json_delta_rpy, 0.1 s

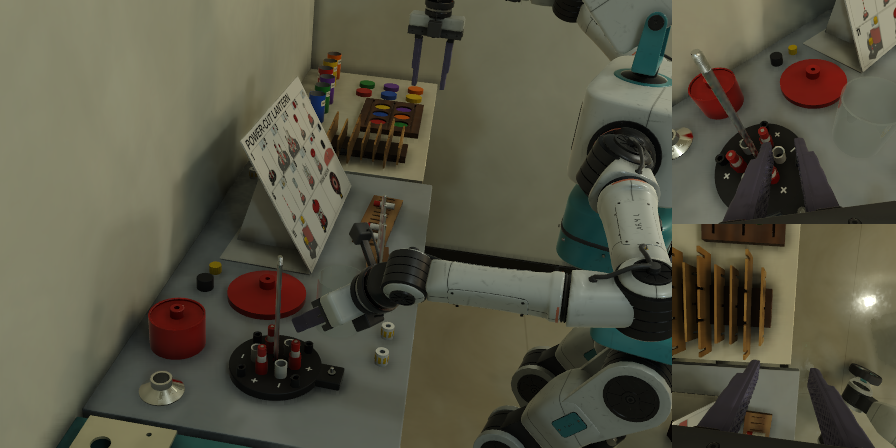R 590 -303 239, 0 0 -100, -96 -27 0, 58. L 404 550 99, 69 -22 -69, -30 -95 0, 27. Base. Camera -83 1420 819, 41 -78 -48, -87 -50 7

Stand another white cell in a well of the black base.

{"left": {"position": {"x": 5.0, "y": -21.2, "z": 7.3}, "rotation": {"roll": 1.3, "pitch": 3.1, "yaw": -5.0}}}
